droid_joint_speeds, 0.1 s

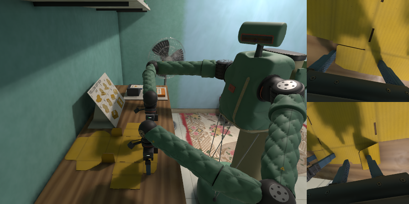R joints 87 38 -94 114 84 -66 94, 707 -10 61, 10 32 -94, -29 -90 -33, 45. L joints 67 41 -71 104 75 -97 41, 764 166 13, -1 -2 -100, -31 -95 2, 110. Torso joints 583. Base. Camera 939 814 689, -26 -86 -44, -96 29 0

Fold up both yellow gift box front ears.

[-0.26, 0.15, 0.05, 0.03, -0.15, 0.68, -0.13, 0.59, 0.00, 0.00, 0.00, 0.00, 0.00, 0.00, 0.00, 0.00, -0.003, 0.000, 0.000, 0.00]
